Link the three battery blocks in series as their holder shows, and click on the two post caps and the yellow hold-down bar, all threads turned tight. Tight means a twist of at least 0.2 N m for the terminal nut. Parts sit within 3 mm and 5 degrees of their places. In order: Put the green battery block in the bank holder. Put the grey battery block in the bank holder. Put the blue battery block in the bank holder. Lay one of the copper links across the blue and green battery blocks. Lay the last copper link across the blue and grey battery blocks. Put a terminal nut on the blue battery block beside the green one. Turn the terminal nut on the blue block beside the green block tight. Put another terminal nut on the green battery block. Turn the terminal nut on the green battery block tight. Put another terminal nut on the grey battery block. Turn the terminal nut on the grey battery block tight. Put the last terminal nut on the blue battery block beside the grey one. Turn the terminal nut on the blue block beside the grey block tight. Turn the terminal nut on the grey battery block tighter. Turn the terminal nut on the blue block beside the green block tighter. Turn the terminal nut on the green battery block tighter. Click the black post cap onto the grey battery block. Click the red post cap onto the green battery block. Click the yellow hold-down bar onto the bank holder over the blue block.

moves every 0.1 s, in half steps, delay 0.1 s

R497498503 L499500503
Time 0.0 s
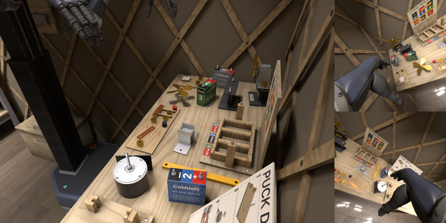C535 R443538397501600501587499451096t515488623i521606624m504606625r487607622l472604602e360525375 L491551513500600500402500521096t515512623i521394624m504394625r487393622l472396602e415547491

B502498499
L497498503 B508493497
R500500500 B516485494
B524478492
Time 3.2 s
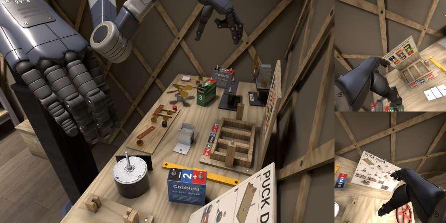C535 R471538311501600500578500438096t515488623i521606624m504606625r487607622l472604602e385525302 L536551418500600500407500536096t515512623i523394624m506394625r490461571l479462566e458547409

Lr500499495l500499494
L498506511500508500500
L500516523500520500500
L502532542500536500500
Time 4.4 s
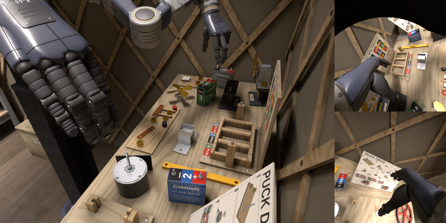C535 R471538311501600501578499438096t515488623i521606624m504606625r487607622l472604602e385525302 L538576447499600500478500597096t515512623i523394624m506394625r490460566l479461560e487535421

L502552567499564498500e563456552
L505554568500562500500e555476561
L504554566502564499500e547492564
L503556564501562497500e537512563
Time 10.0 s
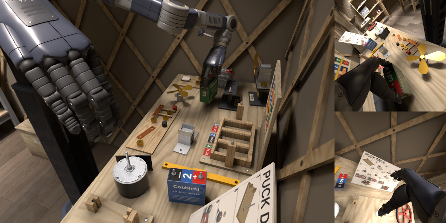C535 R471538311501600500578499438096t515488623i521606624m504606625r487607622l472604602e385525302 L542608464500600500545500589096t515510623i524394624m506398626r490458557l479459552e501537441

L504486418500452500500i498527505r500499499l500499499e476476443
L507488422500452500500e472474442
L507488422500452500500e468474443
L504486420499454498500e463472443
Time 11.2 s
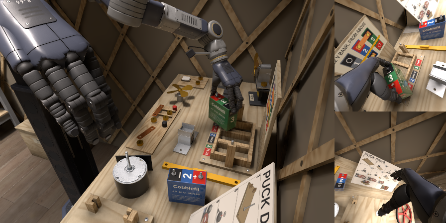C535 R471538311501600500578500438096t515488623i521606624m504606625r487607622l472604602e385525302 L546605409499600500440500580096t515510623i523394624m506398626r490458556l478458551e470521406

L505486422500452500500e445480475
Re504500499 L505484422500452500500e454480482
L506486424502452499500e461476486
L507488428501454497500e476474491
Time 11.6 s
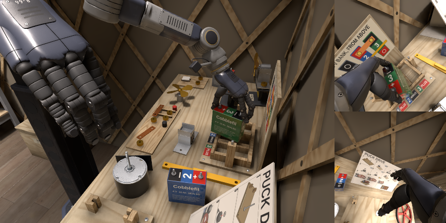C535 R471538311501600501578500438096t515488623i521606624m504606625r487607622l472604602e385525302 L547604391498600501415498553096t515510623i523394624m506398626r490458556l478458551e459516402

L506494443499466496500e488490496
L503504465497478497500e493510498
L500502487499488498500
hold
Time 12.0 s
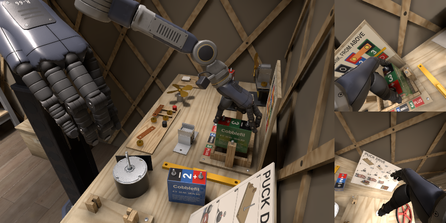C535 R471538310501600500578500438096t515488623i521606624m504606625r487607622l472604602e385525302 L548605382500600500407500537096t515510623i523394624m506398626r490458556l478458551e457517401

hold
hold
hold
hold
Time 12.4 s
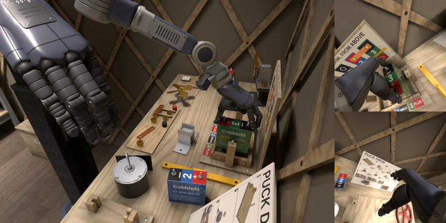C535 R471538311501600500578500438096t515488623i521606624m504606625r487607622l472604602e385525302 L548605382500600500407500536096t515510623i523394624m506398626r490458556l478458551e456517401

L498490505
L496490508
hold
hold
hold
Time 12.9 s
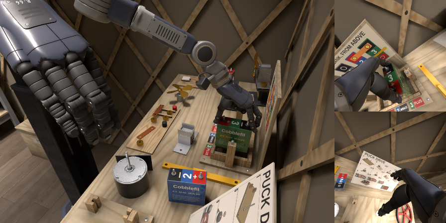C535 R471538311501600501578500438096t515488623i521606624m504606625r487607622l472604602e385525302 L548605382500600500407500536096t515510623i523394624m506398626r490458556l478458551e456517401

L500500500494500500500
L500508500490500501500
L499510503
L499508504
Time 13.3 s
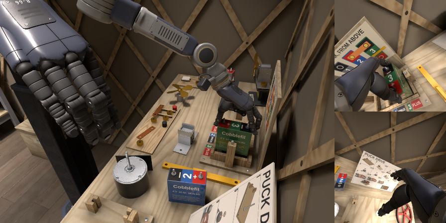C535 R471538311501600501578500438096t515488623i521606624m504606625r487607622l472604602e385525302 L548608382499600496407501536096t515510623i523394624m505398626r490458556l478458551e458518401

L498506505
L497504503
L497500503
hold
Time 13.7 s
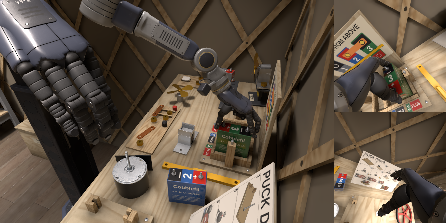C535 R471538311501600500578500438096t515488623i521606624m504606625r487607622l472604602e385525302 L548611382499600496407501536096t515510623i523394624m506398626r490458556l478458551e459520402

hold
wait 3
L497488503
hold
hold
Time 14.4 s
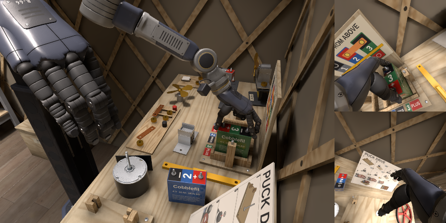C535 R471538311501600500578500438096t515488623i521606624m504606625r487607622l472604602e385525302 L548611382499600496407501536096t515510623i523394624m506398626r490458556l478458551e459520402

hold
L499502504e510502503
L498514505e512508504
L498518505
L497514503
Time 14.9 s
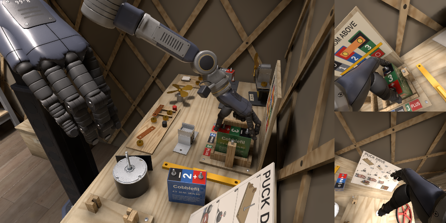C535 R471538311501600501578500438096t515488623i521606624m504606625r487607622l472604602e385525302 L548614382499600496407501536096t515510623i523394624m506398626r490458556l478458551e460522402

L497506503
hold
hold
hold
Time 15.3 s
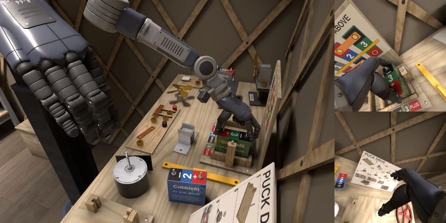C535 R471538311501600500578500438096t515488623i521606624m504606625r487607622l472604602e385525302 L548616382499600495407501536096t515510623i523394624m505398626r490458556l478458551e461523402

L497500503t502454501i499521505m500519500
Lt500485503i500507502m500506500
Lt500501500i500499500m500499500
Lt501502499i500498499m500498500
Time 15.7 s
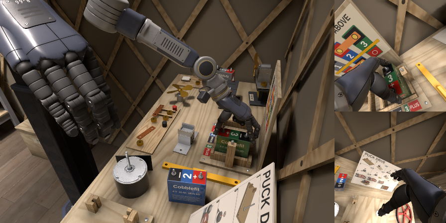C535 R471538311501600500578500438096t515488623i521606624m504606625r487607622l472604602e385525302 L549616382500600495407501536096t514512623i523394624m505397626r490458556l478458551e461523403

Lt501501500m500498500
Lt501499500
hold
Li501498499
hold
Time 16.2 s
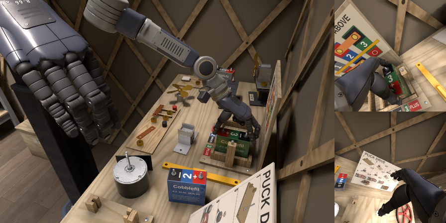C535 R471538311501600500578500438096t515488623i521606624m504606625r487607622l472604602e385525302 L548616382499600495407501536096t515512622i523393624m505396626r490458556l478458551e461523403

Lt501498500
Lt501497501i500497499
Lt501495501
Lt501494501
Lt501493501
Li500501500
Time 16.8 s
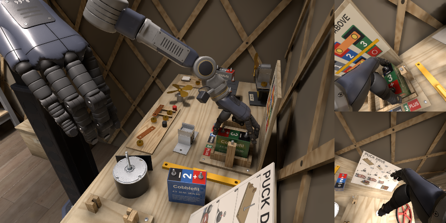C535 R471538311501600500578499438096t515488623i521606624m504606625r487607622l472604602e385525302 L548616382499600496407501537096t516509623i523391623m505394626r490458556l478458551e461523402

Lt501495501
hold
Lt501494502m500502501
hold
hold
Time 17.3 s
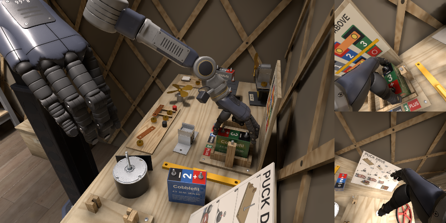C535 R471538311501600500578499438096t515488623i521606624m504606625r487607622l472604602e385525302 L548616382499600496407501537096t516509623i523392623m505394626r490458556l478458551e461523403

Lm500502500
hold
L501498502497500499500m500503500
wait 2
L501498502500500500500t500494501
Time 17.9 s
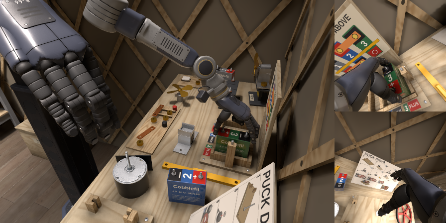C535 R471538311501600500578499438096t515488623i521606624m504606625r487607622l472604602e385525302 L548616382499600495407501537096t516509623i523392623m505395626r490458556l478458551e461523403

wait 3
Lt500493501
hold
Lt501493502m500503501
Lt500493502
hold
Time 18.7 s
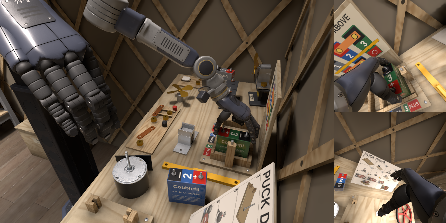C535 R471538311501600500578499438096t515488623i521606624m504606625r487607622l472604602e385525302 L548616382499600495407501537096t516508623i523392623m505395626r490458556l478458551e461523403

Lt500492501
Lm501504500
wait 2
Li500502501
Lt500493501
Lt500492502m500505501
Li500502500
Lm500506501
Lt501491502i500502500
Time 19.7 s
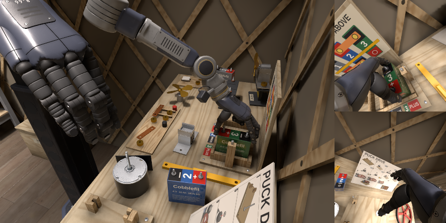C535 R471538311501600500578500438096t515488623i521606624m504606625r487607622l472604602e385525302 L548616382499600495407501537096t516508623i523393623m505394626r490458556l478458551e461523403

Li500503501
Li500506501m501506500
Li500508502
Li499510503
Li499511503
Lt500490501i499511503
hold
